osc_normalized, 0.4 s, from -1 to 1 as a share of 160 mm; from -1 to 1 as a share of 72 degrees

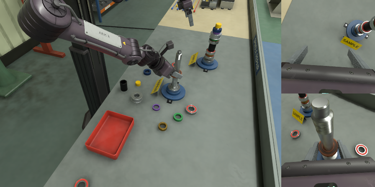R 465 -40 947, 46 61 -65, 80 -60 0, 50. L 380 363 1021, 30 17 -94, 50 -87 0, 110. Base. Camera 648 -691 1477, -35 61 -71, 88 48 -1

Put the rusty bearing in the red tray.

[0.001, 0.000, 0.145, 0.000, 0.000, 0.000, 0.28, 0.000, 0.000, 0.000, 0.000, 0.000, 0.000, -1.00, 0.000, 0.000, 0.000]
